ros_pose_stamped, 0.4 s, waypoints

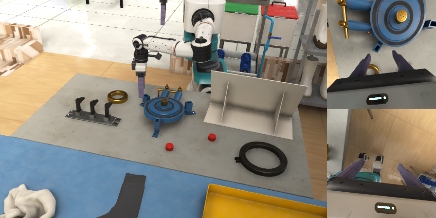R 265 -150 1091, 0 0 -100, 0 -100 0, 128. L 342 413 905, -1 0 -100, -5 100 0, 82. Base. Camera 197 1797 1722, 2 -83 -55, -100 -4 3
right_pose: {position: {x: 0.2652, y: -0.1497, z: 1.0914}, orientation: {x: 1.000, y: 0.000, z: 0.001, w: 0.000}}
right_gripper: {position: 0.1280}
left_pose: {position: {x: 0.3421, y: 0.4135, z: 0.9052}, orientation: {x: 0.026, y: -1.000, z: -0.002, w: 0.004}}
left_gripper: {position: 0.0818}
base: {forward: 0.0000, left: 0.0000, turn_left: 0.000}

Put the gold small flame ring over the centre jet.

right_pose: {position: {x: 0.2652, y: -0.1498, z: 1.0913}, orientation: {x: 1.000, y: 0.000, z: 0.000, w: 0.000}}
left_pose: {position: {x: 0.4788, y: 0.3312, z: 0.8681}, orientation: {x: 0.022, y: -1.000, z: 0.002, w: 0.000}}
left_gripper: {position: 0.1279}
base: {forward: 0.0000, left: 0.0001, turn_left: 0.000}
